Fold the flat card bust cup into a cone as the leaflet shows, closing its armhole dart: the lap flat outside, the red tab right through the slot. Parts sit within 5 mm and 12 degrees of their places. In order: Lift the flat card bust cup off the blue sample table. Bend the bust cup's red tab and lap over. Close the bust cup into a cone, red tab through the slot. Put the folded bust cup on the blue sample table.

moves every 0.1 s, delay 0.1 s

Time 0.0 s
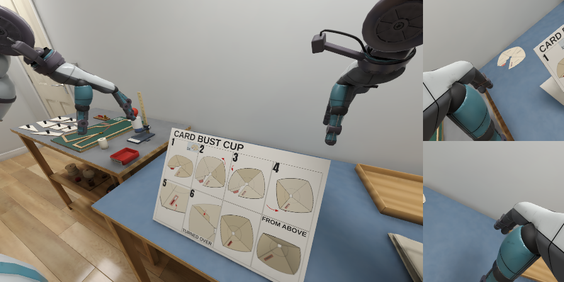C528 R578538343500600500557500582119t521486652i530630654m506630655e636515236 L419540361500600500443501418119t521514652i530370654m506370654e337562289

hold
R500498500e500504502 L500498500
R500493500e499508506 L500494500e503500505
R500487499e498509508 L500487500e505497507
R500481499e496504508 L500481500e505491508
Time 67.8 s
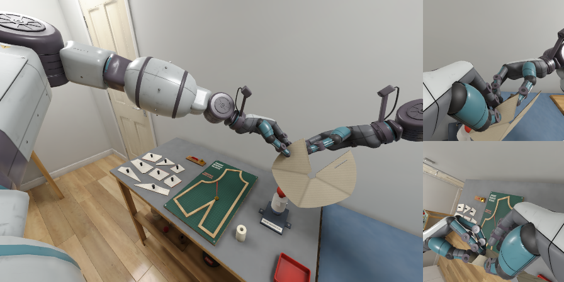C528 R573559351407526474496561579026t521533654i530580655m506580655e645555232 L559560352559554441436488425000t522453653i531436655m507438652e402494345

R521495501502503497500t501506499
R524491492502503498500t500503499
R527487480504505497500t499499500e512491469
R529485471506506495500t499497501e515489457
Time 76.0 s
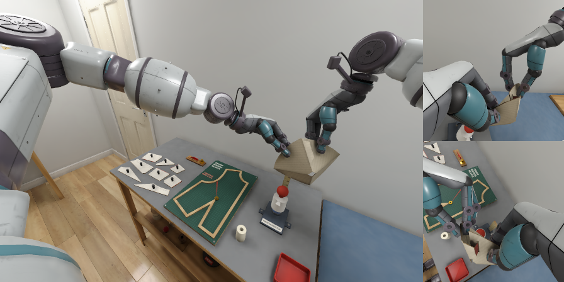C528 R579555347483585450496550587000t521550653i530565655m506567654e634523250 L559560352559554440435488425000t521453653i528438654m506435653e401495345

R501497494510497504500e513506481
R502497494509496506500e513508480
R503498494508496506500
R502499496505498504500
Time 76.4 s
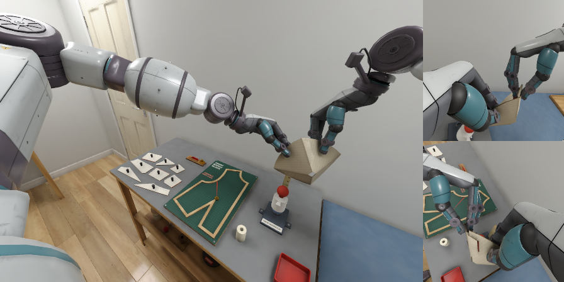C528 R579554345480590461489538592000t521550653i530565655m506567654e639526242 L559559352559554440435488425000t521453653i528438654m506435653e402495345

R500499498502500501500
R500498498502504498500
R499498497502507497500
R500497497502506498500
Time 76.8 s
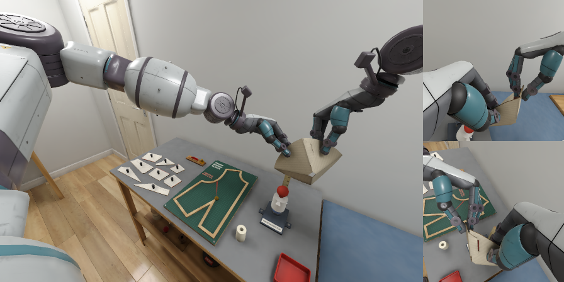C528 R579554344480591465493535594000t522550653i530566655m506567654e641526239 L559559352559554440435488425000t521453653i528438654m506434653e402495345

R501498498
hold
R501500500500500500500
Lt502484495i501511496m500505498
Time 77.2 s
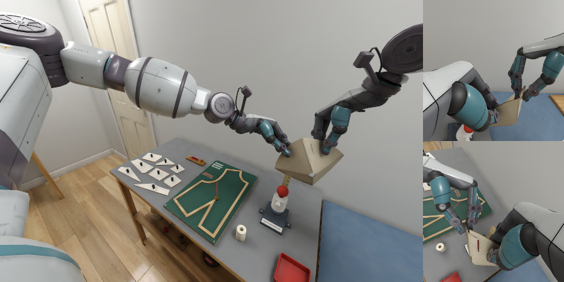C528 R579554344480592466495534594000t522550653i530566655m506567654e641526238 L559559352559554440435488425000t521453653i528438654m506434653e402495345

Lt501495498i501504498m500502499
R500499500 Lt500501500i499500500m500499500
Li499499500
Lt500501500m500499500
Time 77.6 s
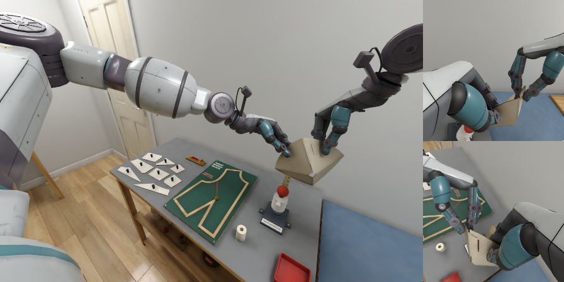C528 R579554344480592466495534594000t522550653i530566655m506567654e641526238 L559559352559554440435488425000t521455653i528436655m506432654e402495345

Li500499500m500499500
Lt500503500i500495501m500497500
Lt500507500i500489500m500492500
Lt500510500i501484500m500490500
Lt501511500i501486499m500488500
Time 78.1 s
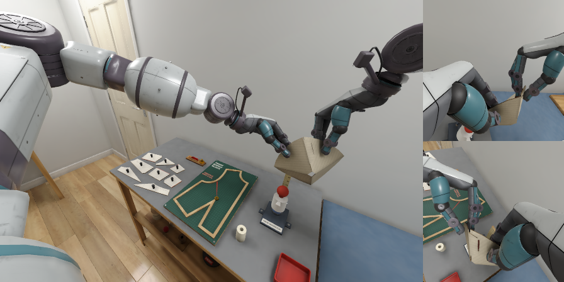C528 R579553344480592466495534594000t522550653i530565655m506567654e641525238 L559560352559554440435488425010t521459653i528429655m506427654e402494345

Lt501511500i501487499m500488500
Lt501510500i501491500m500489501
Lt500506500m500494501
Lt500502500
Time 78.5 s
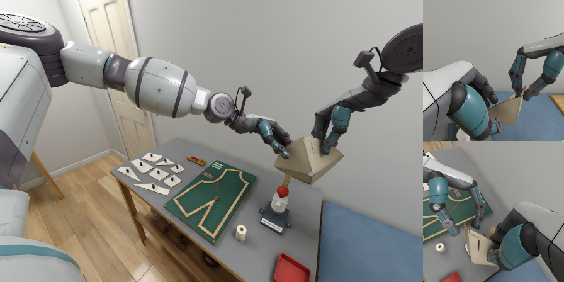C528 R579553344480592466495534594000t522550653i530565655m506567654e641526238 L559560352559554440435488425038t522471653i529414655m506413654e402494345

hold
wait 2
L499499501
L498498502
R500500500500499499500t504522491i499484493m500495497 L496496504
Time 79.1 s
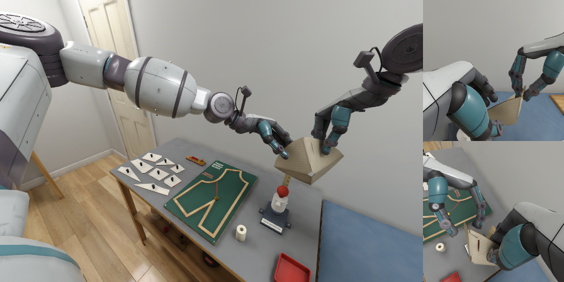C528 R579553344480592466495534594000t522550653i530565655m506567654e641526238 L558559352559554440435488425040t521472653i529412655m506412655e401495345

R502500500500500499500 L493494507
R510500497501504497500 L489490511
R520500494502508495500 L485487515
R530501491504511493500 L484484516
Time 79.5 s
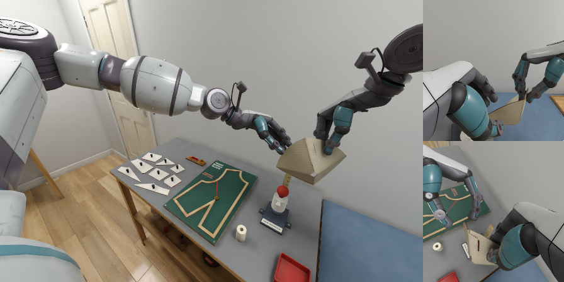C528 R583554343482593468501532595000t522550653i530565655m506567654e642525235 L554556356559554441435488425040t521472653i529412655m506412655e396497344

R537503490504514491500e510493473 L483484516
R541505489505516490500e510491470 L483484517
R542506489505516490500 L484484518
R542510488505516490500 L487487514
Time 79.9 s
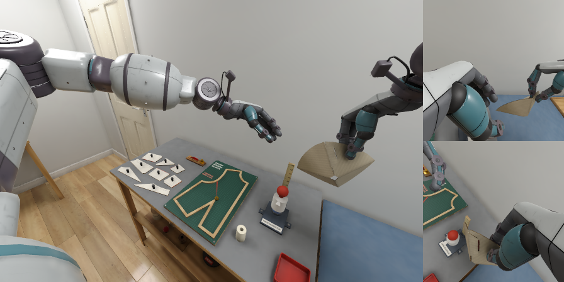C528 R600556340488597478525524594000t522550653i530565655m506567654e647523224 L547549363559554441435488425040t521472653i529412655m506412655e389502342

R543511489504516489500 L491492510
R542513489504516489500 L496496505
R542515489505516489500e506502478
R542518489505516489500e506502477
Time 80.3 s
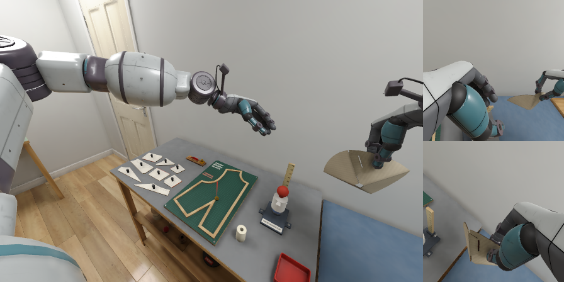C528 R618561335498599486549513586000t522550653i530565655m506567654e650524214 L545547366559554441435488425040t521472653i529412655m506412655e388503341

R542520489505516489500
R542522489504516489500
R542525489504516489500
R542528489505516489500e504511486
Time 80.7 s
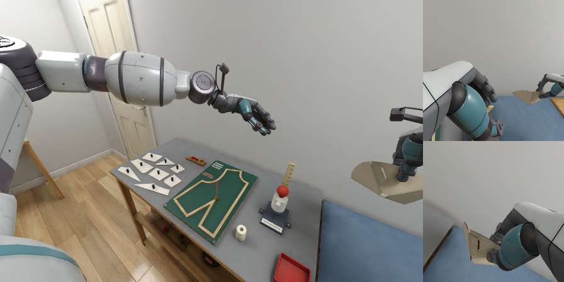C528 R636570331510599492568499573000t522550653i530565655m506567654e652527207 L545547366559554441435488425040t521472653i529412655m506412655e387503341

R542532490505516489500e503511490
R541534490504516490500
R539537490504515490500
R538540491504514490500
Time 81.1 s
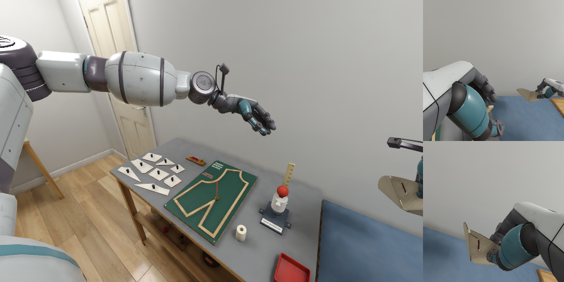C528 R653583327522597495581484556000t522550653i530565655m506567654e653533203 L545547366559554441435488425040t521472653i529412655m506412655e388503341

R537543492504514490500e501518501
R534546492503513491500e501519502
R530547493503512492500e500520505
R527550493503511493500e500524506
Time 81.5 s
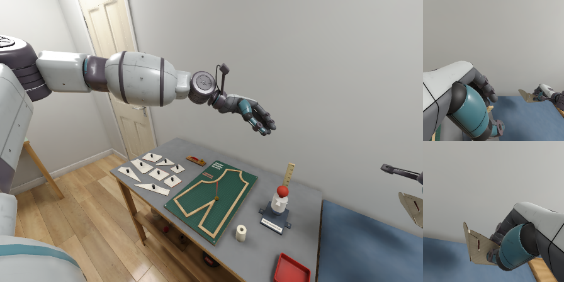C528 R667601324533594495588472539000t522550653i530565655m506567654e653541204 L545547366559554441435488425040t521472653i529412655m506412655e388503341

R524550495503509493500e499523507
R519554495502507495500e498525509
R515552497502506496500e497523510
R511549497501504497500e497522510
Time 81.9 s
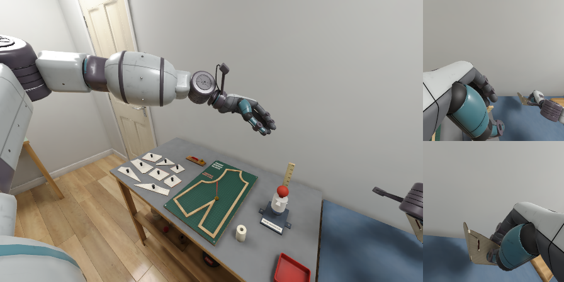C528 R676621322539592494589464528000t522550653i530565655m506567654e653551207 L545547366559554441435488425040t521472653i529412655m506412655e387503341

R507543498501503497500e497520509
R503533500
R501525500
R501514499
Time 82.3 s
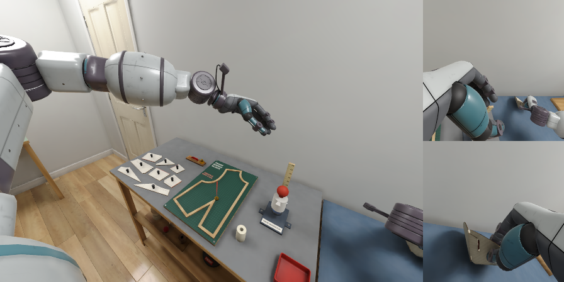C528 R678636322541591494589462525000t522550653i530565655m506567654e652557210 L545547366559554441435488425040t521472653i529412655m506412655e387503341

hold
hold
hold
R500503500
R500506500
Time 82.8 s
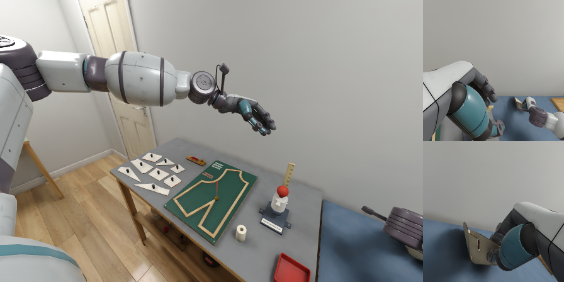C528 R678637321541591494589462525000t522550653i530565655m506567654e652558210 L545547366559554441435488425040t521472653i529412655m506412655e388503341

R500506500
hold
hold
hold
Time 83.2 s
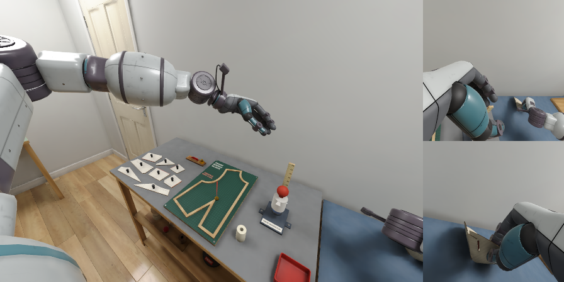C528 R678639321541591494589462525000t522550653i530565655m506567654e651559210 L545547366559554441435488425040t521472653i529412655m506412655e388503341

Rt502511497i499492497m500497499
Rt500499500i500499500m500499500
Ri500501500m500501500
hold
R500499500t500500499i500501500m500502500
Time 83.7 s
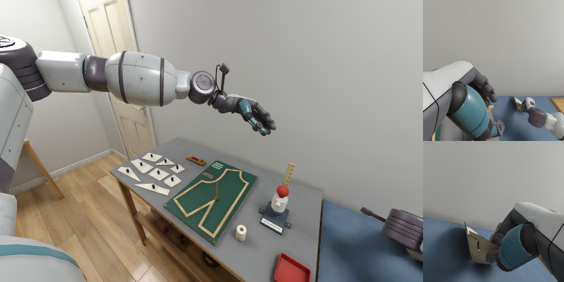C528 R678639321541591494589462525000t521548653i530567655m506568654e651559210 L545547366559554441435488425040t521472653i529412655m506412655e387503341

Ri500501500
Rt500496500i500506500m500505500
Rt500490500i500512500m500508500
Rt500488500i500513500m500511500
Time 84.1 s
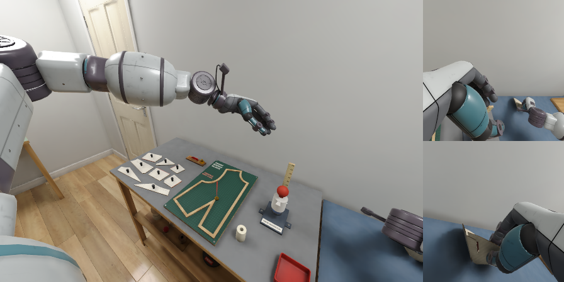C528 R678639321541591494589462525008t521544653i530572655m506573654e651559210 L545547366559554441435488425040t521472653i529412655m506412655e388503341

Rt500487500i500512499m500512500
Rt500488501i500510500m500512501
Ri500508500
Rt500495500m500504500
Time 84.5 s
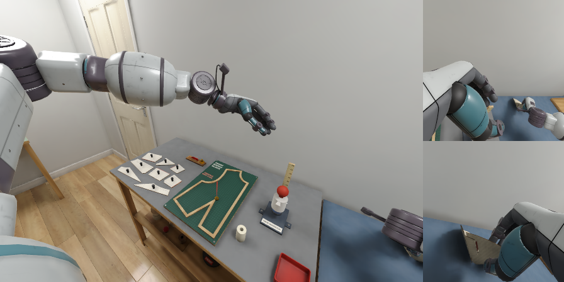C528 R678639321541591494589462525037t521529653i530586655m506587655e651559210 L545547366559554441435488425040t521472653i529412655m506412655e388503341

hold
hold
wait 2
R499499500
R498496501
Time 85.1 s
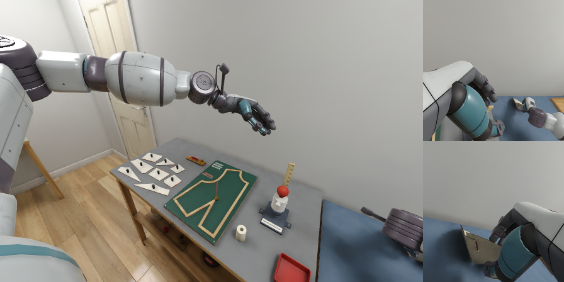C528 R678639321541591494589462525040t521528653i530588655m506588654e651559210 L545547366559554441435488425040t521472653i529412655m506412655e387503341

R496491501
R494484501e501491500
R493477501e502487498
R493470502e502484498
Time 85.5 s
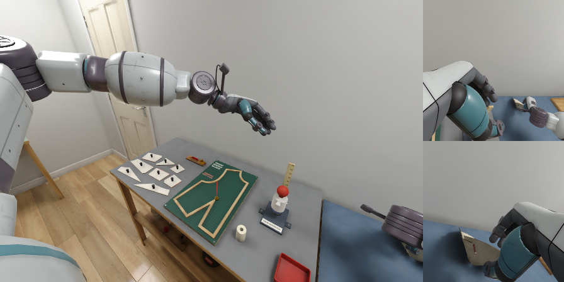C528 R676633322541591494589462525040t521528653i530588655m506588654e652556210 L545547366559554440435488425040t521472653i529412655m506412655e387503341

R492465501
R493462502
R493464501
R495468501e501485499
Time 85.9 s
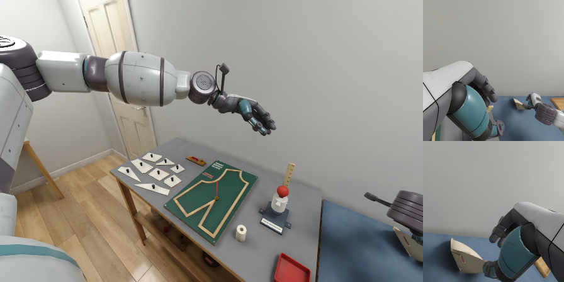C528 R673618322541591494589462525040t521528653i530588655m506588654e653550208 L545547366559554440435488425040t521472653i529412655m506412655e388503341

R497474501
R498482501
hold
R500498500
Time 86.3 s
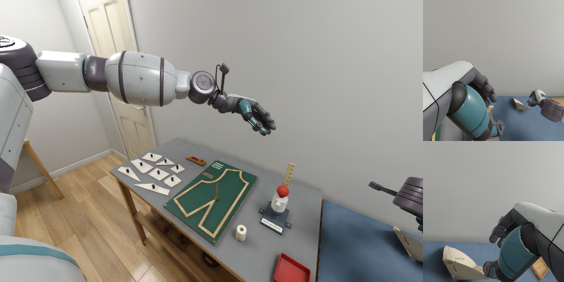C528 R672610323541591494589462525040t521528653i530588655m506588654e653547208 L545547366559554440435488425040t521472653i529412655m506412655e388503341

hold
hold
hold
hold
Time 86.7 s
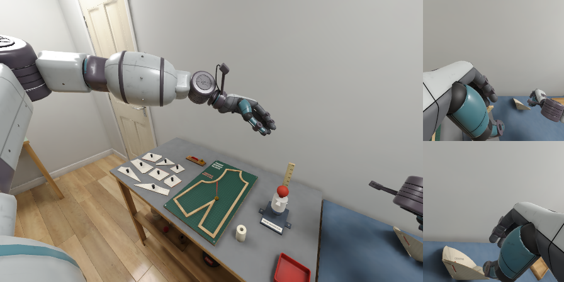C528 R672610322541591494589462525040t521528653i530588655m506588654e653547208 L545547366559554441435488425040t521472653i529412655m506412655e387503341

hold
hold
hold
hold
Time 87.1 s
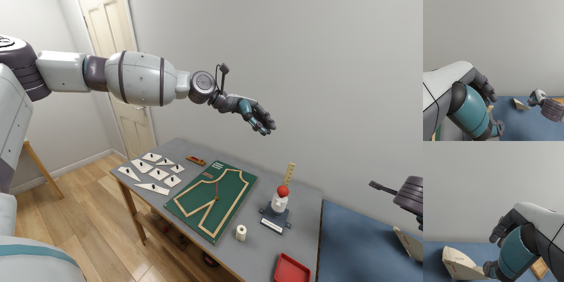C528 R672610322541591494589462525040t521528653i530588655m506588654e653547208 L545547366559554441435488425040t521472653i529412655m506412655e387503341

done
